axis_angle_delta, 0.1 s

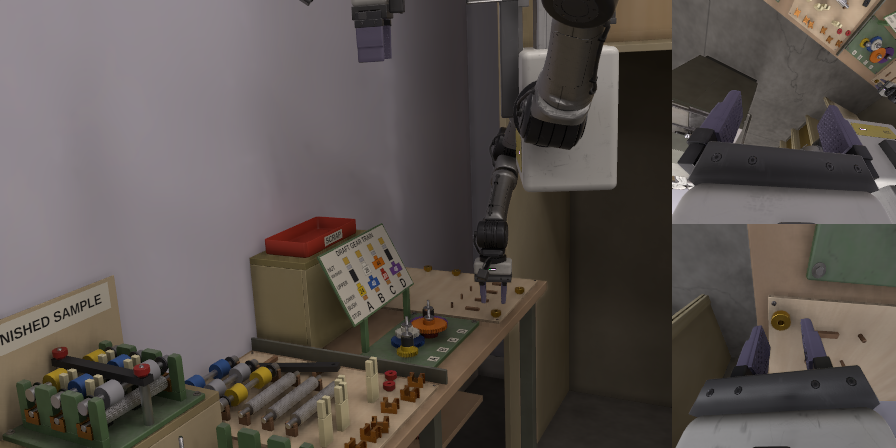R 144 -308 56, 0 0 -100, 100 -9 0, 40. L 327 461 729, 0 0 -100, 0 -100 0, 94. Base. Camera 173 1678 756, 18 -95 -23, -98 -17 -7

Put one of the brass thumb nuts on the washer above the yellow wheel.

right position: -0.5 -0.2 -0.8; rotation: -0.36 0.54 -0.77 0.1
left position: 0.0 0.0 0.0
base: 0.0 0.0 0.0
